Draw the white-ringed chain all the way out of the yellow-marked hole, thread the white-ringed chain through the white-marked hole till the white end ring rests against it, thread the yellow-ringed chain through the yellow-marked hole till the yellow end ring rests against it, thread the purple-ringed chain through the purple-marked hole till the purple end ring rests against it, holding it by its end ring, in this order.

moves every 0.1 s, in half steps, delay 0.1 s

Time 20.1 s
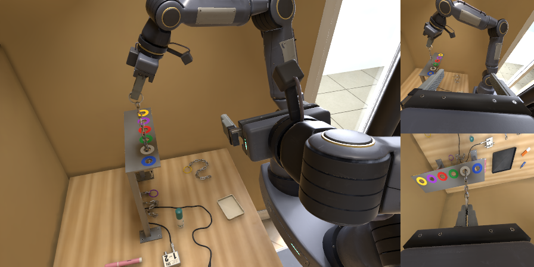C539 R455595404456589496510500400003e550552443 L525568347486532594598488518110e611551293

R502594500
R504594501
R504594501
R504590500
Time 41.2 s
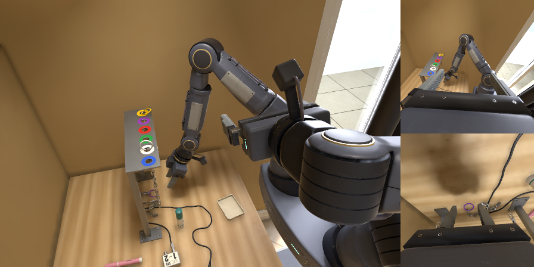C539 R460714435456590493515500401050e505583447 L525568347486532594598488518110e611551293

R422522486
R442512489
R463506493
R484502498
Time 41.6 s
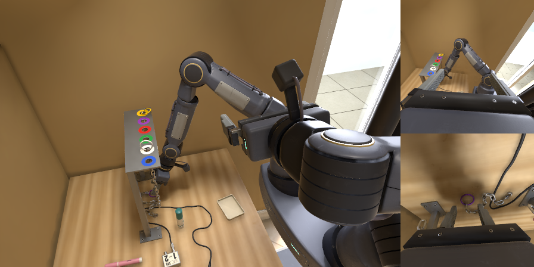C539 R445719432457590493514500401050e498592443 L525568347486532594598488518110e612551293

hold
hold
hold
R502504500500502500500
R502512500500504500500
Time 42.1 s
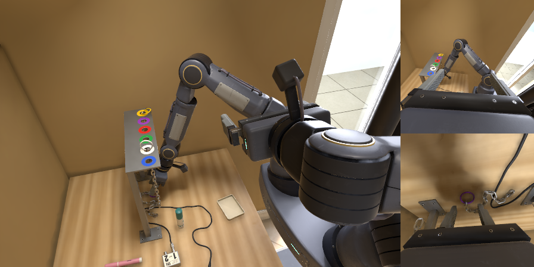C539 R444719432457590493515500401050e497593442 L525568347486532594598488518110e612551293

R502522500500506500500
R502526500500508500500
R502524500500508502500
R502516500
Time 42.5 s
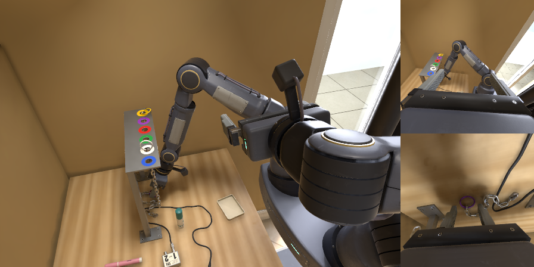C539 R444723432457590495510500401050e495597440 L525568347486532594598488518110e611551293

R502508500500502500500
R502502500
hold
hold
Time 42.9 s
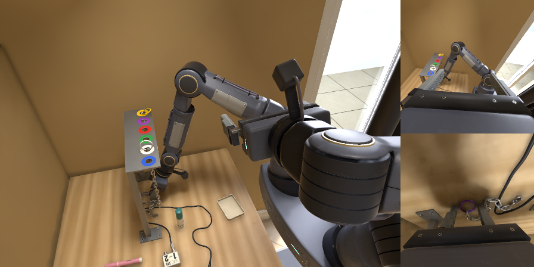C539 R444726432456590496508500400050e493599439 L525568347486532594598488518110e612551293

R502500500500500500460
R502500500500500500460
R502500500500500500460
hold
hold
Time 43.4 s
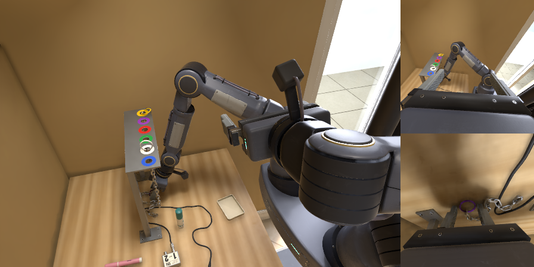C539 R444726432456590497508500400042e493599439 L525568347486532594598488518110e611551293

R502500498500500500490
R502500498500500500490
R502500500500500500490
hold
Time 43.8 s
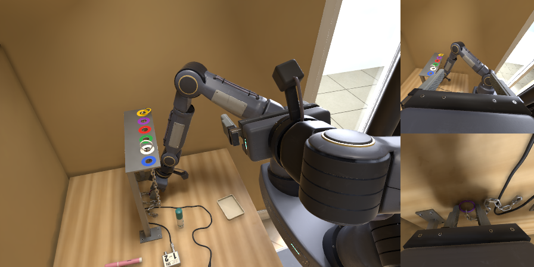C539 R444726432456590497508500400038e493599439 L525568347486532594598488518110e611551293

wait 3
R508494501
R514488502500502500500
R523476503500504500500
R534466502500504500500
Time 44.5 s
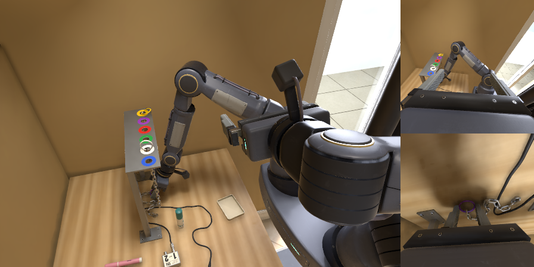C539 R445725432456590497507500400038e494597439 L525568347486532594598488518110e611551293

R543456503500506502500
R549448502500508500500
R555434503500508500500
R557424503500508500500
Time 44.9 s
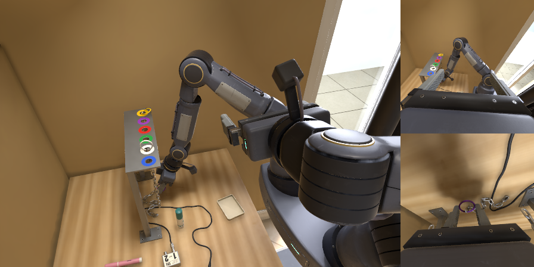C539 R454716433456590499503500400038e499587438 L525568347486532594598488518110e611551293

R555412505500510500500
R551400504500510500500
R543396503500510498500
R534394502502510498500
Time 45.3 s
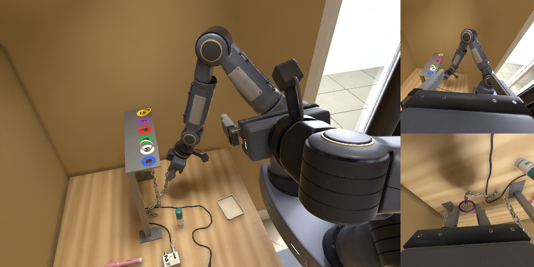C539 R466697433456590502496500400038e513569435 L525568347487532594598488518110e611551293

R522400499500508500500
R512412499500506500500
R506418501500506500500
R502420502
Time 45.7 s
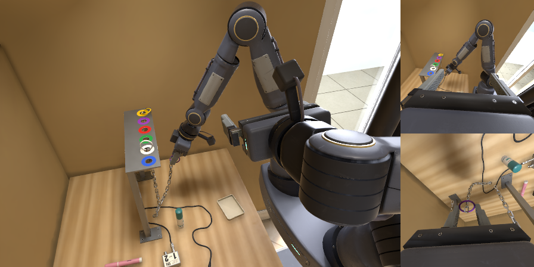C539 R471676433457590504490500401038e533554427 L525568347487532594598488518110e611551293

R500418500502504500500
R500416500502506500500
R500416500500506500500e568484494
R500414500500504500500e564486494
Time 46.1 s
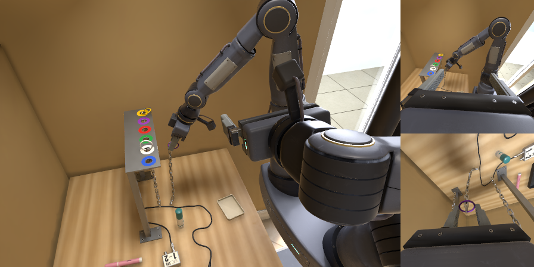C539 R471658433457590506486500401038e549548421 L525568347487532594598488518110e611551293

R502414502502504500500e555490469
R500396500502506502500e559492452
R500380498500508502500
R500376500500508500500
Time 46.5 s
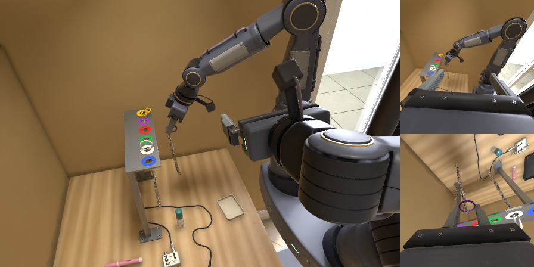C539 R471638434457590508482500402038e562545416 L525568347487532594598488518110e611550293

R498374500500506500500
R498376500502506500500
R498376500502508500500
R498376502500508500500
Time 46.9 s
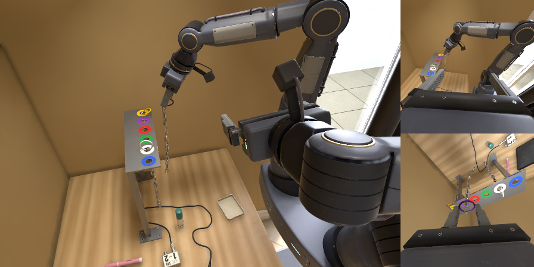C539 R471611433458590510477500403038e570546407 L525568347487532594598488518110e611550293

R496378502500508502500e494500501
R492382503500508502500
R491394505500506500500
R483408508500506500500
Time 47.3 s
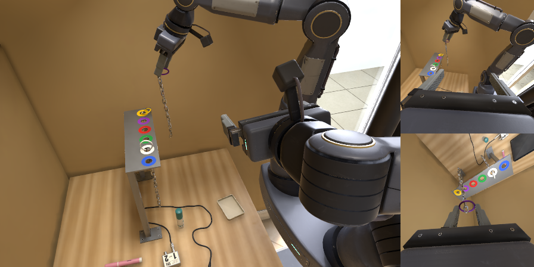C539 R470585433458590513471500404038e569546406 L525568347486532594598488518110e611550293

R477426509500508500500
R469438512500508500500
R464448515500508502500
R462464515500506502500
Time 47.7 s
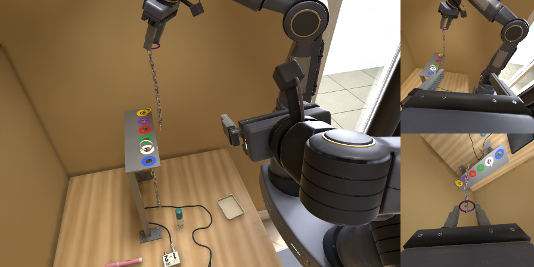C539 R465568435460590515465500406038e558546410 L525568347486532594598488518110e611550293

R462478515500506502500
R462488515500506502500
R466496514
R471500514500504500500
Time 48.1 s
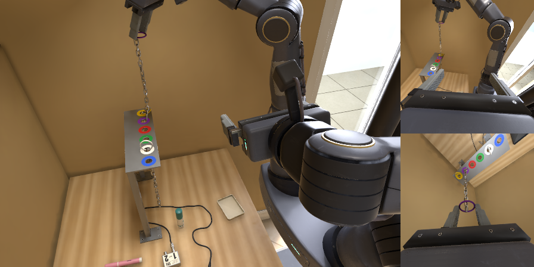C539 R456563439460590517461500408038e545549410 L525568347486532594598488518110e611550293

R479500511
R485500506500502502500
R490498503
hold
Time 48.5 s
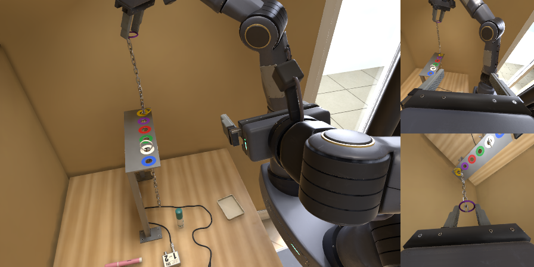C539 R450563441460590518459500409038e538551411 L525568347486532594598488518110e611550293

R502498502
hold
hold
hold
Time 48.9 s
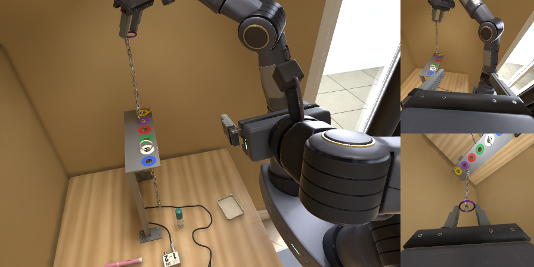C539 R450563441460590518459500409038e537551411 L525568347486532594598488518110e611550293

hold
hold
hold
hold
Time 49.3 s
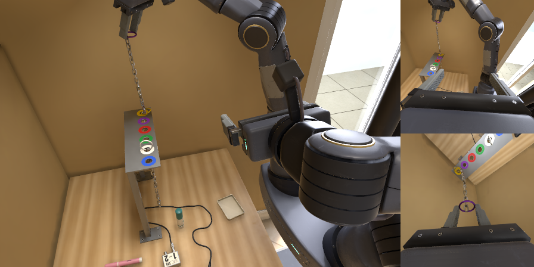C539 R450563441460590518459500409038e537551411 L525568347486532594598488518110e611550293

hold
hold
hold
hold
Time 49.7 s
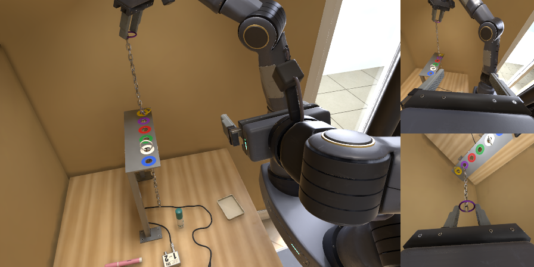C539 R450563441460590518459500409038e537551411 L525568347486532594598488518110e611550293

hold
hold
hold
hold
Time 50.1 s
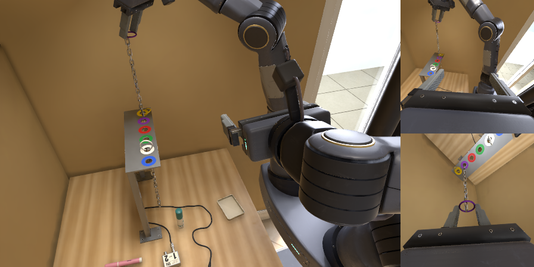C539 R450563441460590518459500409038e537551411 L525568347486532594598488518110e611550293

hold
hold
hold
hold
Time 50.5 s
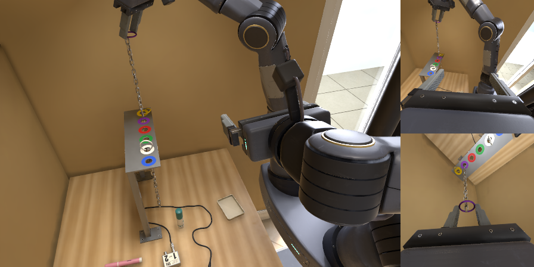C539 R450563441460590518459500409038e537551411 L525568347486532594598488518110e611550293

hold
hold
hold
hold
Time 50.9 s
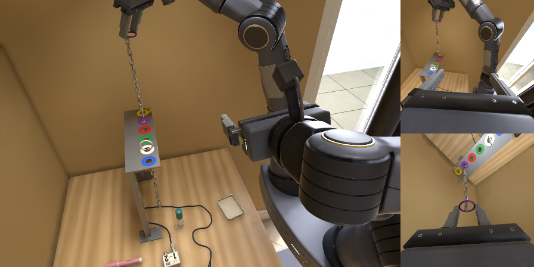C539 R450563441460590518459500409038e537551411 L525568347486532594598488518110e611550293

R502506500
R502518500
R504534500
R504546501
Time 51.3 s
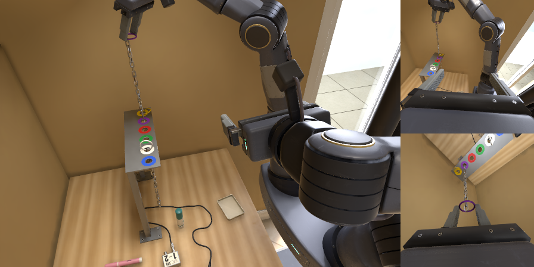C539 R449565441460590518459500409038e538551410 L525568347486532594598488518110e611550293

R504562500
R504578500e528494484
R504592500
R502598500
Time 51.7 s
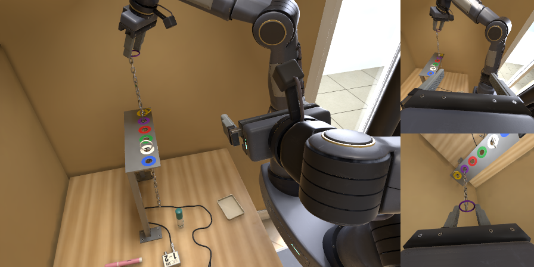C539 R450579441460590518459500409038e545549408 L525568347486532594598488518110e611551293

R502604500
R504608501
R504606501
R504606500e484504486
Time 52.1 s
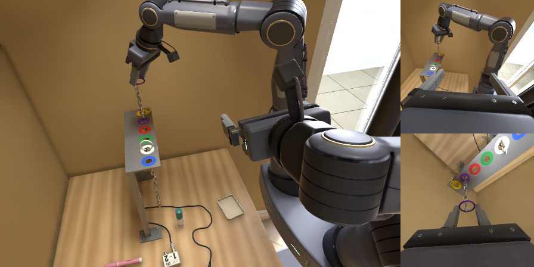C539 R450602441460590518459500409038e548549406 L525568347486532594598488518110e611551293

R502602500
R502602500500500500500
R502590500
R504576501
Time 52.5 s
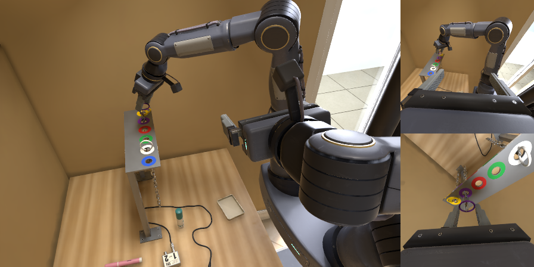C539 R449626441460590518459500409038e543550404 L525568347486532594598488518110e611550293

R504550501
R504526500
R502508500
R502500500
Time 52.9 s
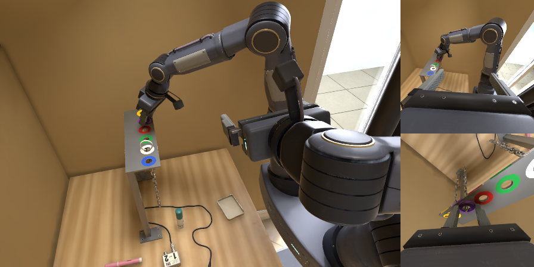C539 R450638441460590518459500409038e539551404 L525568347486532594598488518110e611550293

hold
hold
hold
hold
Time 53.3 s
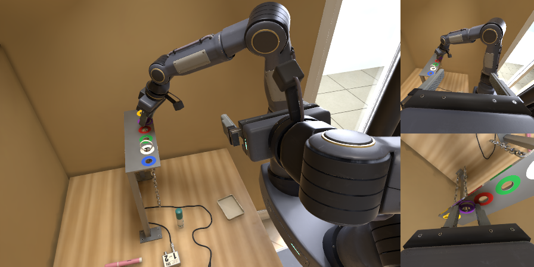C539 R450638441460590518459500409038e539551404 L525568347486532594598488518110e611550293

hold
hold
hold
hold
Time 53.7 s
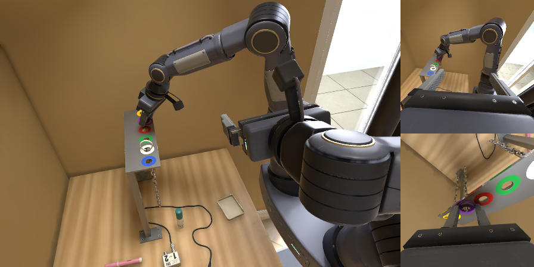C539 R450638441460590518459500409038e539551404 L525568347486532594598488518110e611550293

hold
hold
hold
hold
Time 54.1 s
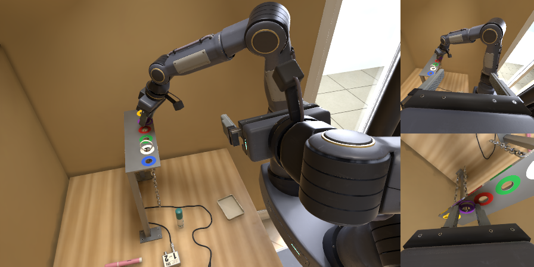C539 R450638441460590518459500409038e539551404 L525568347486532594598488518110e611550293

hold
R502500500500500500511
hold
R502498500
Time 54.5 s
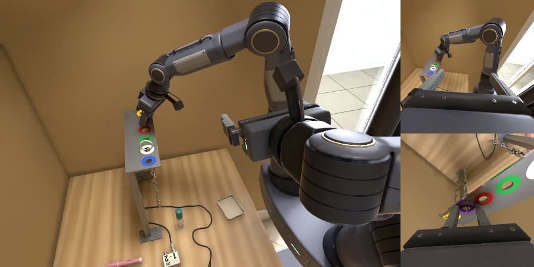C539 R450638441460590518459500409039e539551404 L525568347486532594598488518110e611550293

hold
hold
R502492502
R504482500500500500504
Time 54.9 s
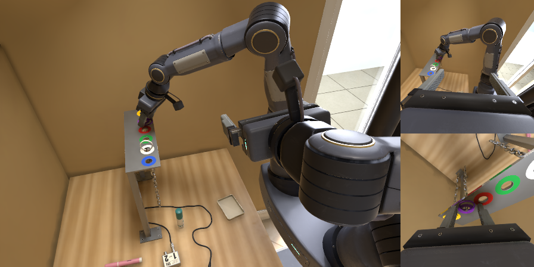C539 R450638441460590518459500409049e539551404 L525568347486532594598488518110e611550293

R508466497
R515456494500500500514
R529448488
R544448482500500500521
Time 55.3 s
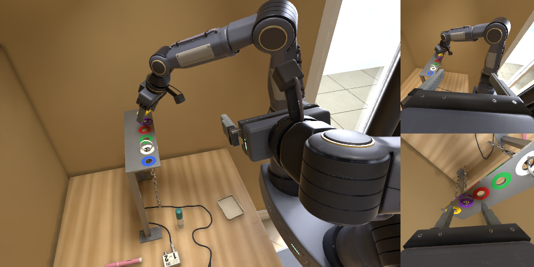C539 R452631440460590518459500409067e543550404 L525568347486532594598488518110e611550293

R559450474e572488483
R569454471500500500523e579492474
R567460471
R561468474500500500508
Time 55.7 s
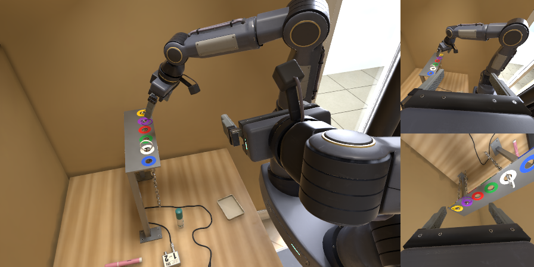C539 R464620434460590518459500409104e558547401 L525568347487532594598488518110e611551293

R544478482
R527486491
R514494496
R506498499
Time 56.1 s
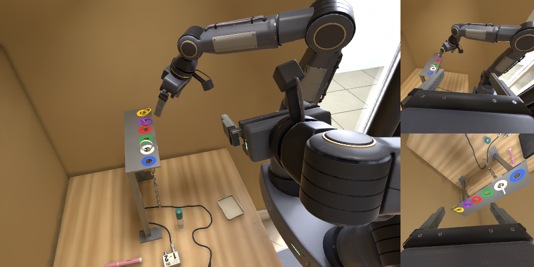C539 R472616431459590518459500409110e569548397 L525568347486532594598488518110e611551293

hold
hold
hold
hold
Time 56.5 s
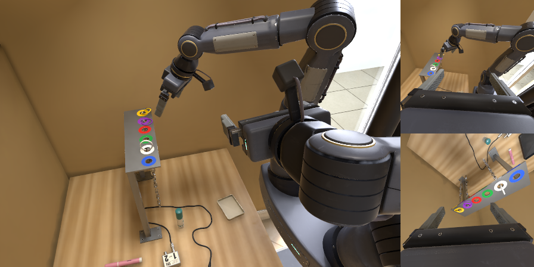C539 R473616431460590518459500409110e569548396 L525568347486532594598488518110e611551293

hold
hold
hold
hold
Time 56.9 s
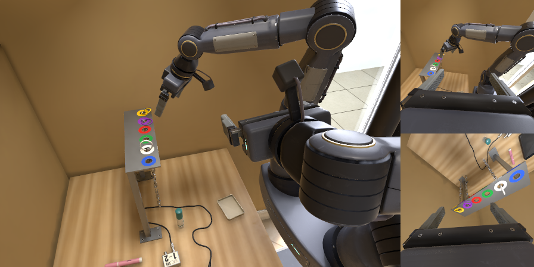C539 R473616431460590518459500409110e569548396 L525568347486532594598488518110e611551293

done
